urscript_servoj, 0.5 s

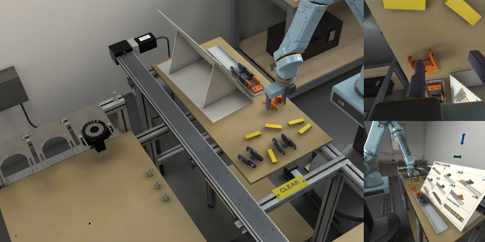R joints 28 28 8 133 -19 22 -105, 401 -135 74, 0 -1 -100, 100 1 0, 60. Torso joints 520. Base. Camera 1260 767 1272, -30 -62 -73, -86 50 -7
servoj([0.4961, 0.4921, 0.1459, 2.3223, -0.3239, 0.3847, -1.8289])
rq_move(41)
set_torso([0.520])
set_base([0.000, 0.000, 0.0000])

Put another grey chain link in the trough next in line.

servoj([0.1192, 0.5485, 0.0993, 2.2166, -0.2399, 0.4386, -1.5655])
